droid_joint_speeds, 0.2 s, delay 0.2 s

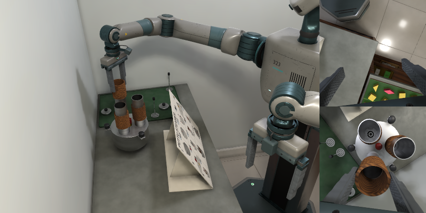R joints 102 69 -92 82 -87 99 -96, 584 -583 323, 0 0 -100, 94 34 0, 68. L joints 114 47 -96 109 -71 96 -118, 548 250 399, 0 0 -100, 0 100 0, 128. Torso joints 753. Base. Camera 1088 548 1050, -44 -69 -58, -82 57 -5

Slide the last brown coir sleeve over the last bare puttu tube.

[-0.25, 0.02, -0.17, 0.05, -0.04, -0.41, 0.01, 0.55, 0.00, 0.00, 0.00, 0.00, 0.00, 0.00, 0.00, 0.00, -0.001, 0.000, 0.000, 0.00]
